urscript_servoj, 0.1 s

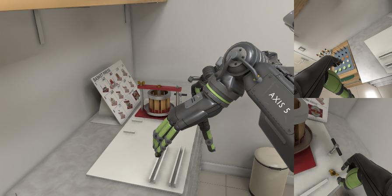R joints 90 111 -103 114 47 -69 82, 287 -617 61, 0 0 -100, 39 -92 0, 12, tips 15 28 125, 15 67 125, 7 43 75, -10 40 66, -21 39 59. L joints 112 65 -73 123 87 -96 58, 404 246 318, 0 -1 -100, -100 -1 0, 96, tips 15 12 123, 21 -106 124, 4 -106 125, -13 -107 122, -28 -104 102. Torso joints 425. Base. Camera 436 693 626, 10 -92 -39, -99 -10 -4
servoj([1.5686, 1.9365, -1.7936, 1.9845, 0.8267, -1.2002, 1.4248]) # right
rq_move(223) # right
set_thumb([0.015, 0.028, 0.125]) # right
set_index([0.015, 0.067, 0.125]) # right
set_middle([0.007, 0.043, 0.075]) # right
set_ring([-0.010, 0.040, 0.066]) # right
set_little([-0.021, 0.039, 0.059]) # right
servoj([1.9563, 1.1315, -1.2804, 2.1548, 1.5119, -1.6768, 1.0159]) # left
rq_move(0) # left
set_thumb([0.015, 0.012, 0.123]) # left
set_index([0.021, -0.106, 0.124]) # left
set_middle([0.004, -0.106, 0.125]) # left
set_ring([-0.013, -0.107, 0.122]) # left
set_little([-0.028, -0.104, 0.102]) # left
set_torso([0.425])
set_base([0.000, 0.000, 0.0000])

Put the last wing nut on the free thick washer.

servoj([1.5607, 1.9332, -1.8096, 1.9772, 0.8187, -1.1703, 1.4226]) # right
set_base([0.000, 0.000, 0.0002])
